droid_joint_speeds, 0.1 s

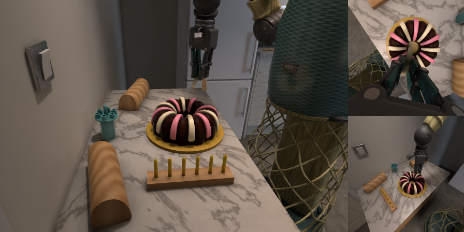R joints 156 16 27 129 -39 -42 28, 546 -100 232, 2 -1 -100, 40 -92 1, 17. Torso joints 662. Base. Camera 1012 528 462, -44 -77 -46, -87 49 2

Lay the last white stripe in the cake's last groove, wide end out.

[0.05, -0.30, -0.36, 0.38, 0.08, 0.62, 0.69, 0.88, -0.002, 0.000, 0.000, 0.00]
